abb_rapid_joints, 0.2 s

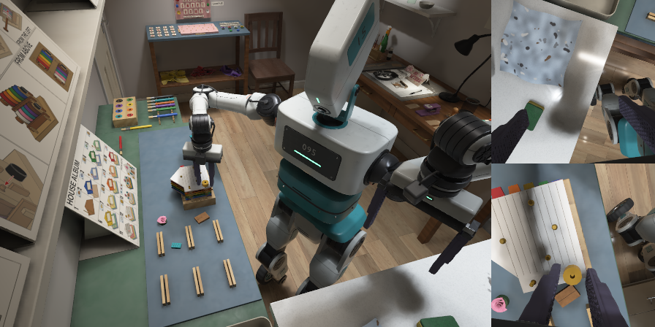R joints 53 75 -44 135 -90 103 -164, 312 -306 119, 0 0 -100, -65 76 0, 36. L joints 12 135 21 106 -36 103 -153, 287 334 403, 0 0 -100, 0 -100 0, 128. Torso joints 381. Base. Camera 767 374 912, -53 -54 -65, -73 68 3
T_ROB_R: MoveAbsJ [53.0,75.1,-44.5,134.8,-89.7,103.3,-164.3], vmax, fine, tool0;
T_ROB_R: g_MoveTo 36.5;
T_ROB_L: MoveAbsJ [11.7,135.3,20.7,106.3,-35.9,102.6,-153.0], vmax, fine, tool0;
T_ROB_L: g_MoveTo 128.0;
Set_torso [381.0];
Set_base [0.0,0.0,0.0];

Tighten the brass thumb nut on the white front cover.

T_ROB_R: MoveAbsJ [53.0,75.0,-44.5,134.8,-89.7,103.3,-164.2], vmax, fine, tool0;
T_ROB_R: g_MoveTo 0.5;
